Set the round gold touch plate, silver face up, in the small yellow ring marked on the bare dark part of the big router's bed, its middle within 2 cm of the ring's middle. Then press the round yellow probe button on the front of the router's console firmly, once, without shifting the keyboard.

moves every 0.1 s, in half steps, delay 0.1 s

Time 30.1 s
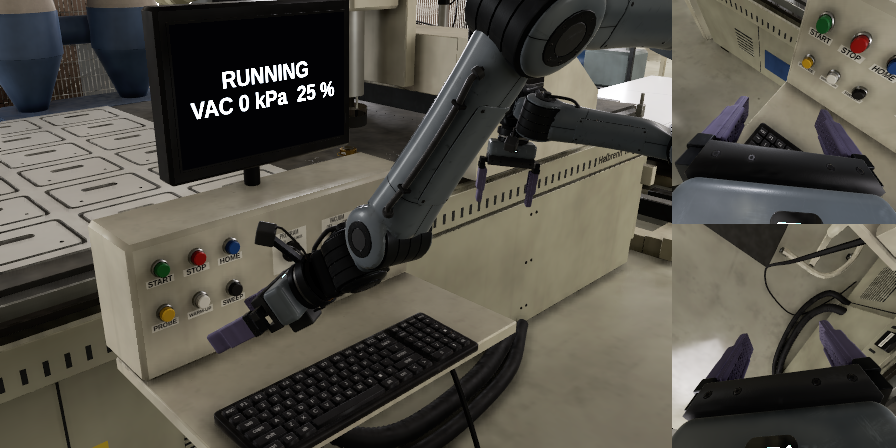C522 R589628591491599493401492512094e666587554 L463622453424559528535500594094e544515407

hold
hold
hold
hold
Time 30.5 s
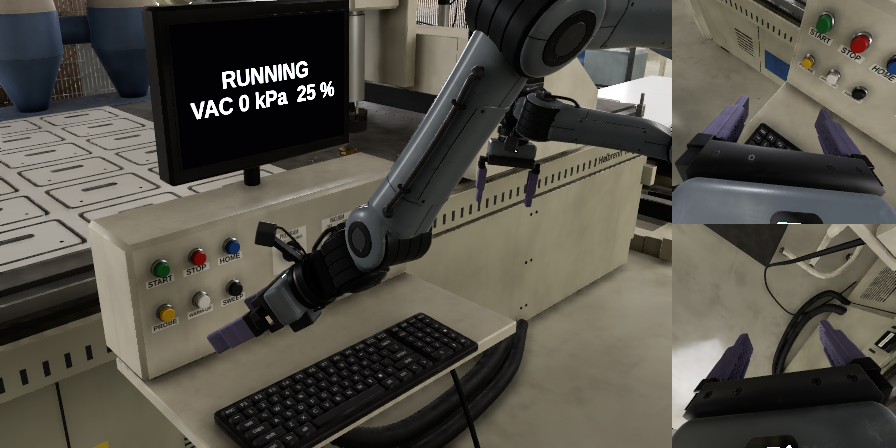C522 R589628591491599493401492512094e666587554 L463622453424559528535500594094e544515407

hold
hold
hold
hold
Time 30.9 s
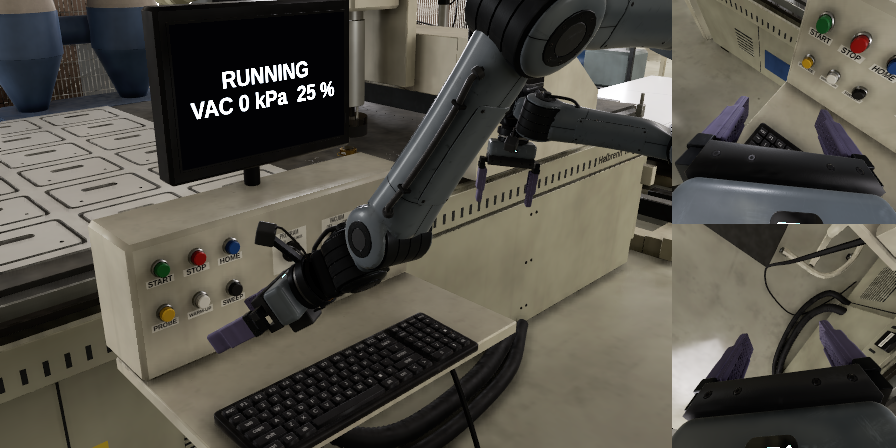C522 R589628591491599493401492512094e666587554 L463622453424559528535500594094e544515407

hold
hold
hold
hold
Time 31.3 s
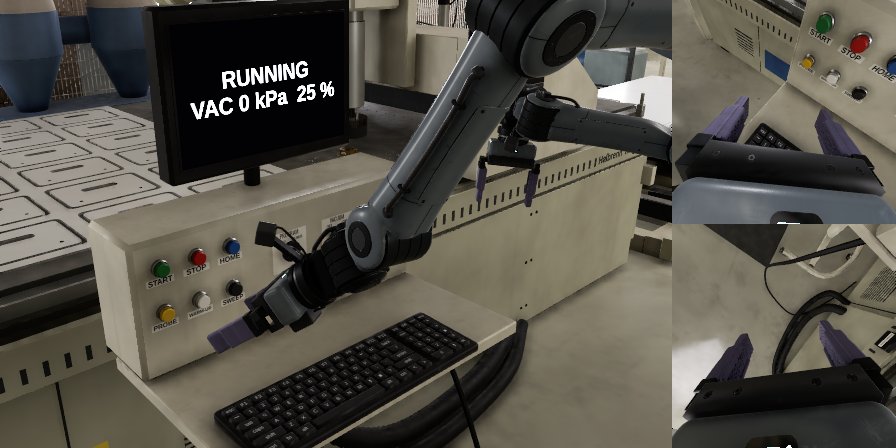C522 R589628591491599493401492512094e666587554 L463622453424559528535500594094e544515407

done
